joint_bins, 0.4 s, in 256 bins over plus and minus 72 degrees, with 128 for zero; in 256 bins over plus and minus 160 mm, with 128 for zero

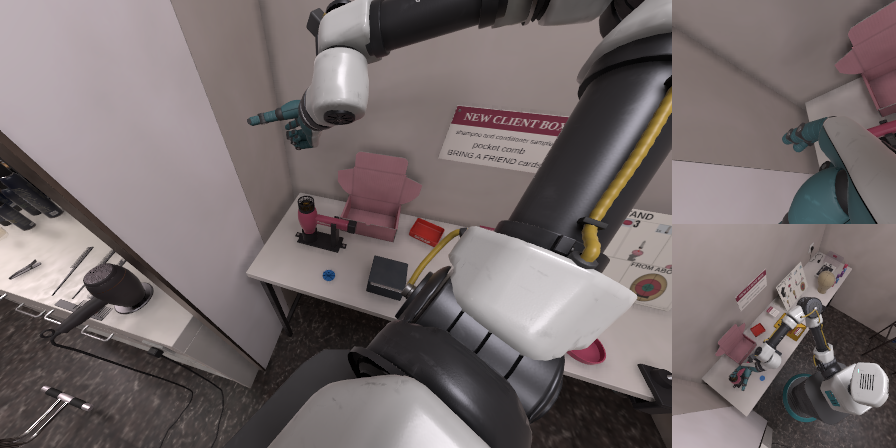R joints 3 134 120 -101 33 -10, 475 -306 532, 82 46 -34, 25 -83 -50, 96, tips 15 -12 123, 24 105 124, 6 106 125, -10 40 66, -21 39 59. Torso joints 456. Base. Head -45 47. Camera 47 -61 738, 48 -48 -73, -71 -71 0

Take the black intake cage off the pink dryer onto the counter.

122 105 129 161 108 116 255 128 128 128 128 128 128 128 128 128 128 128 128 128 128 128 128 128 128 128 128 128
